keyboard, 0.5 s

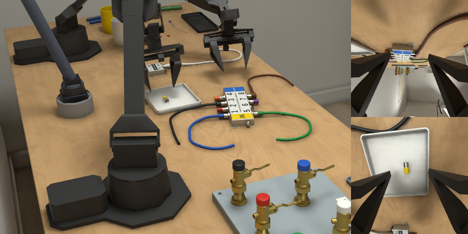R -77 678 1498, 8 98 -17, -95 2 -32, 66. L 137 671 1594, 12 66 -74, 99 -2 14, 66. Camera 731, -2 46 89, 100 5 0

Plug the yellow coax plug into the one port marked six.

R> d4 f22 w8 x12
